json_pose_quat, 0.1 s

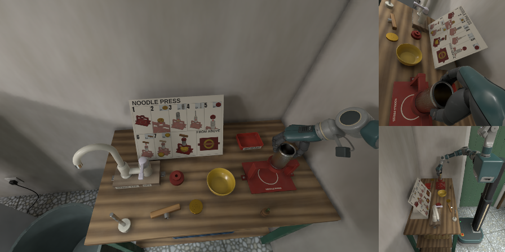R 458 -395 1000, -1 0 -100, 54 84 0, 48, tips 15 14 125, 25 78 126, 6 76 125, -10 41 57, -21 41 52. Base. Camera 130 -12 1542, 66 -5 -75, -7 -100 0
{"arm": {"position": [0.458, -0.395, 1.000], "rotation": [0.005, -0.283, -0.959, 0.000], "gripper": 0.048, "thumb": [0.015, 0.014, 0.125], "index": [0.025, 0.078, 0.126], "middle": [0.006, 0.076, 0.125], "ring": [-0.010, 0.041, 0.057], "little": [-0.021, 0.041, 0.052]}, "base": [0.000, 0.000, 0.000]}

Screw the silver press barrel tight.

{"arm": {"position": [0.457, -0.397, 0.999], "rotation": [0.004, -0.459, -0.888, -0.001], "gripper": 0.033, "thumb": [0.018, 0.047, 0.116], "index": [0.022, 0.061, 0.123], "middle": [0.005, 0.060, 0.121], "ring": [-0.011, 0.042, 0.056]}}
